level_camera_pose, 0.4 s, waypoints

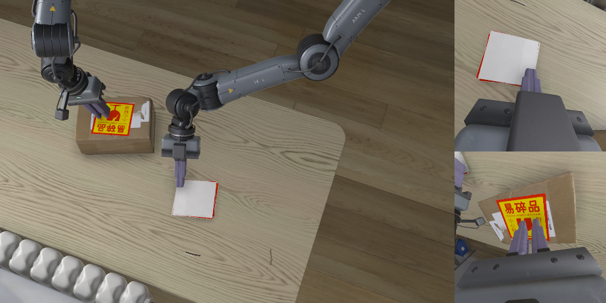R -330 1204 722, 29 96 -3, -95 29 8, 12. L -128 1302 567, -6 71 -71, -100 0 8, 0. Camera 1325, 0 89 45, 100 0 0
R417801431529596497405529508012 L468826392494571429400500508000

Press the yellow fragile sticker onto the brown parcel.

R423802430503600499400503508012 L468826392494571430400500508000
